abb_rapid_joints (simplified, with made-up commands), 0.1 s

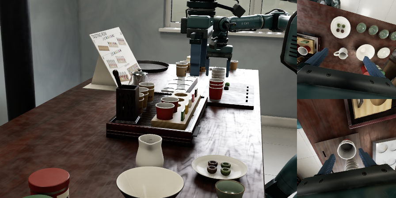R joints 91 74 -93 116 -90 88 -48, 391 -336 136, 0 0 -100, 100 0 0, 73. L joints -18 114 32 106 115 -95 27, 381 387 301, 0 0 -100, 0 100 0, 110. Torso joints 336. Base. Camera 264 1299 476, 24 -93 -27, -97 -26 2
T_ROB_R: MoveAbsJ [91.4,73.9,-93.0,116.0,-90.5,88.5,-48.0], v10, fine, tool0;
T_ROB_R: g_MoveTo 73.2;
T_ROB_L: MoveAbsJ [-17.7,114.0,31.6,106.0,115.4,-94.7,27.3], v10, fine, tool0;
T_ROB_L: g_MoveTo 110.0;
Set_torso [336.4];
Set_base [0.0,0.0,0.0];

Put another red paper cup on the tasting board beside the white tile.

T_ROB_R: MoveAbsJ [91.5,73.9,-93.0,116.0,-90.5,88.5,-47.9], v10, fine, tool0;
Set_base [-0.1,-0.1,0.0];
